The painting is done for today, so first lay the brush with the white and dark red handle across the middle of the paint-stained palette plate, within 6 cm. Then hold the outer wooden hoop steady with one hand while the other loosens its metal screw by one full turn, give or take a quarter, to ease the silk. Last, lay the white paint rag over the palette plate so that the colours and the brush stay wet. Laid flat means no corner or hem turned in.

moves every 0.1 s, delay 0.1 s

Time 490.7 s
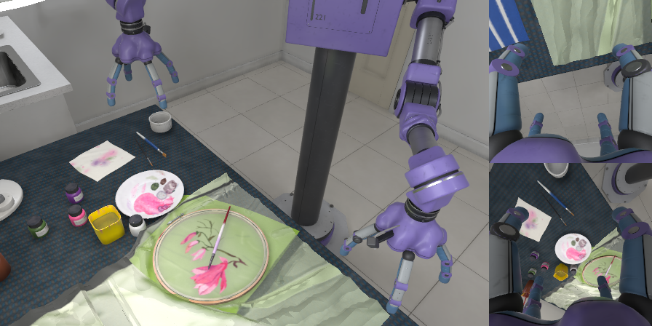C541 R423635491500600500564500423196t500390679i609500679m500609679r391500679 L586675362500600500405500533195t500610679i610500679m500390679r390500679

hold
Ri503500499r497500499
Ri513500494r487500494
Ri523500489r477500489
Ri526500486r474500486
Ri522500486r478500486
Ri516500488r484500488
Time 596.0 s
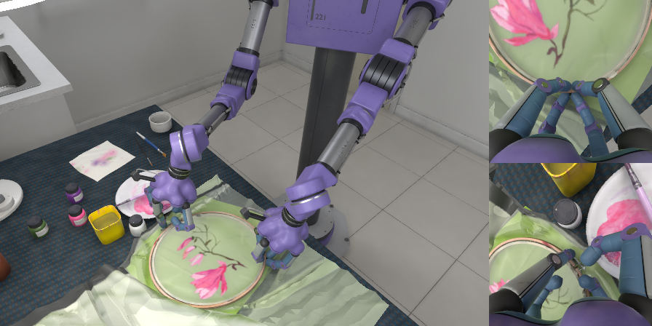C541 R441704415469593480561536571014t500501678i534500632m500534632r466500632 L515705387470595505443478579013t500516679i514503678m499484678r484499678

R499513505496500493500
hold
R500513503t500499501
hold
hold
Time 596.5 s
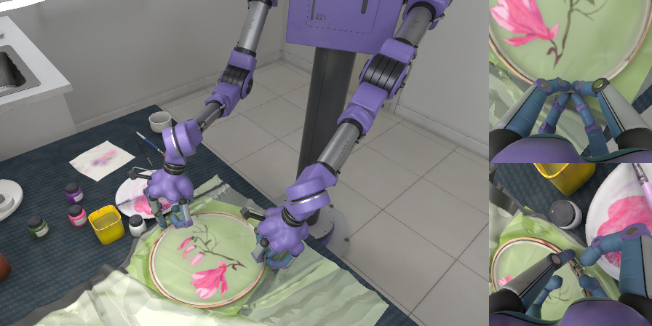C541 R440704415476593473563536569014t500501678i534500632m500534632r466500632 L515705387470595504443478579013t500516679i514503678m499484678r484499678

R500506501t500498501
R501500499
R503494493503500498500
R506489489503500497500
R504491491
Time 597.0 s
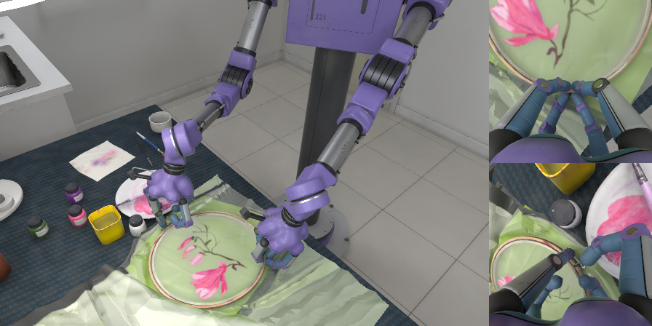C541 R441703414477594475564534570016t500499679i534500632m500534632r466500632 L515705387470595505443478579013t500516679i514502677m499484678r484499678

Rt500501499
R500501500501500500500
hold
hold
hold
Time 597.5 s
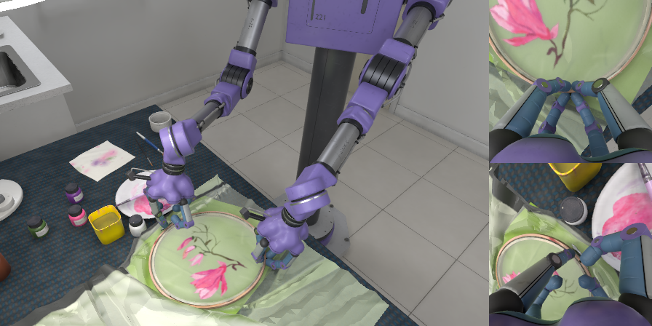C541 R442701412479595477564531570015t500500678i534500632m500534632r466500632 L515705387470595505443478579013t500516679i514502678m499484678r484499678

R500491500 L502508502
R499479500 L502506502i501498501r500501500
R497467503501501499500 L501503502t500502500i504498501m501497500r497501500
R494461507502502498500 L501501501t500507500i509498501m501493500r493501500
R484463517504505495500 L501500501t500510500i512498501m501491500r490501500
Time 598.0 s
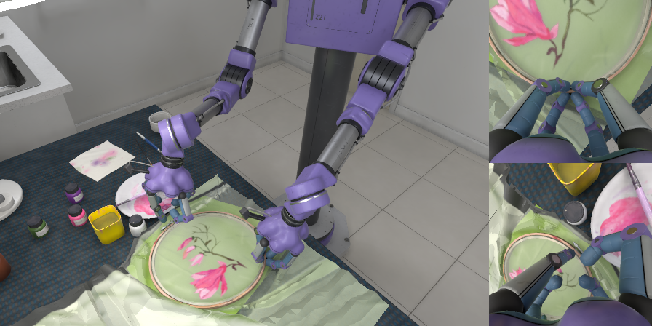C541 R442693413479595478564531570015t500500678i534500632m500534632r466500632 L515705387470595505443478579013t500516679i515502678m499483679r484499679

R474471527507508492500 L501497500t500510501i511499501m501491501
R466481533509510490500 L501494499i506499501r494500501
R464487535509511489500 L502491499
R466489533509510490500 L503485499m500499500
R470490529508509491500 L506478500
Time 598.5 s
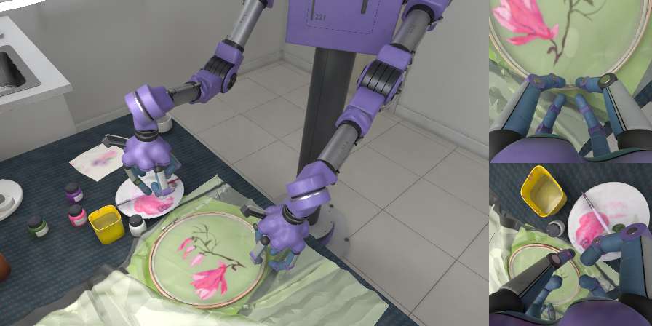C541 R429679427490599490577514562015t500500678i534500632m500534632r466500632 L516703387471596504443479579034t500527679i527500679m500473679r474500679

R478493521506507494500 L515473499
R485496514504504496500 L524471500
R493498508502502498500 L534472499
R498499503501501499500 L541475500
L545476500
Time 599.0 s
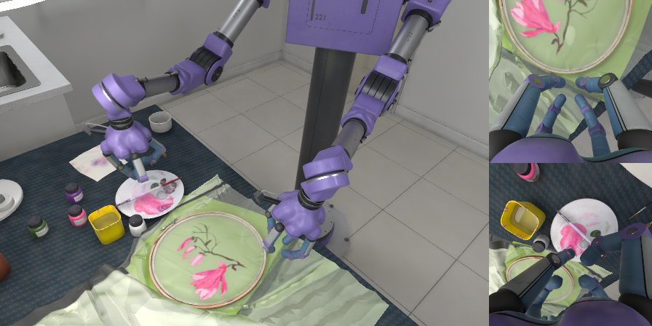C541 R420676438500600499584501554015t500500678i534500632m500534632r466500632 L525689386471596503443479579035t500527679i527500679m500473679r474500679

L546477499
L542479499
L536482499
L526486499
L517491500
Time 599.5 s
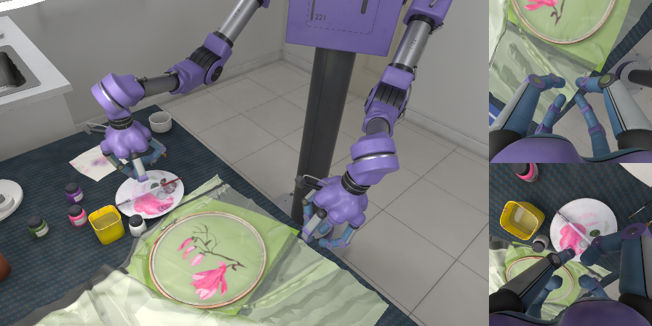C541 R420676438500600500584500554015t500500678i534500632m500534632r466500632 L548677386470595503443480579035t500527679i527500679m500473679r474500679

L508496500
L503499500
hold
hold
hold
